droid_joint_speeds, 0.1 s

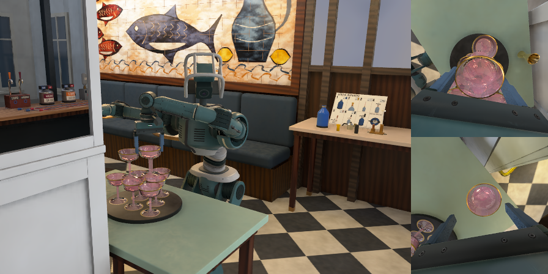R joints 106 64 -99 90 -83 96 -127, 476 -387 1011, 0 0 -100, -46 -89 0, 110. L joints 112 23 -89 80 -72 103 120, 489 93 1117, 0 0 -100, 88 -48 0, 92. Torso joints 371. Base. Camera 1434 1163 1512, -75 -61 -23, -63 77 2

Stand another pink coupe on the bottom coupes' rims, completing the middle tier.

[-0.14, 0.11, -0.03, -0.02, -0.06, -0.16, -0.03, 0.00, -0.07, -0.11, -0.04, -0.08, -0.06, -0.08, 0.01, 0.21, 0.001, 0.000, 0.000, 0.00]
